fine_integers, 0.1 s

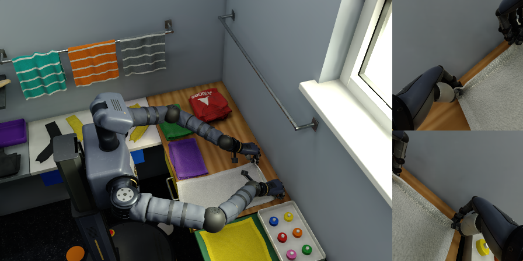R 751 -142 836, 29 7 -96, 93 21 29, 0, tips 15 36 125, 21 49 125, 8 50 126, -13 47 122, -28 49 109. L 727 61 837, 29 -4 -96, -95 11 -29, 0, tips 16 -43 124, 23 -54 127, 3 -48 126, -12 -47 122, -28 -49 109. Base. Camera 119 -1082 2397, 18 67 -73, 97 -26 -1
75064,-14240,83627,18380,22912,3443,0,1521,3558,12513,2117,4885,12519,848,5032,12586,-1260,4711,12179,-2806,4901,10938,72676,6054,83674,-19436,21906,-3272,0,1609,-4340,12428,2253,-5384,12669,302,-4849,12590,-1249,-4706,12175,-2793,-4947,10925,0,0,0

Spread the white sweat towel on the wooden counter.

75525,-14156,83095,18547,23027,3091,0,2040,7824,10133,1829,2651,11363,473,3809,11927,-1261,4706,12180,-2787,4957,10935,73140,6126,83135,-19679,22044,-2949,0,2023,-8176,10160,1821,-2805,11428,505,-3511,11784,-1249,-4700,12175,-2784,-4944,10926,-6,0,-3
